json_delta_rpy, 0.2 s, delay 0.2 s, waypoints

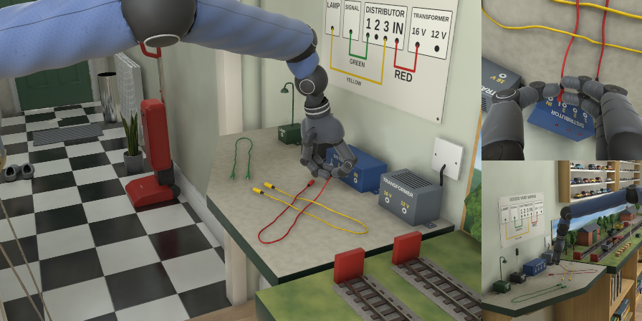R 1008 -154 61, 26 5 -96, -61 79 -13, 1, tips 0 -14 159, 15 8 160, -15 11 161. Base. Camera 560 -1211 577, 18 91 -38, 98 -21 -2

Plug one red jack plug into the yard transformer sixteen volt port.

{"arm": {"position": {"x": 10.6, "y": -73.0, "z": 7.4}, "rotation": {"roll": 2.9, "pitch": -4.5, "yaw": -15.3}, "grip": 0.00, "thumb": {"thumb_x": 0.0, "thumb_y": 13.9, "thumb_z": -8.1}, "index": {"index_x": 0.0, "index_y": -9.9, "index_z": -6.1}, "middle": {"middle_x": 0.0, "middle_y": -13.0, "middle_z": -7.1}}, "base": {"forward": 0.0, "left": -0.1, "turn_left": 0.0}}
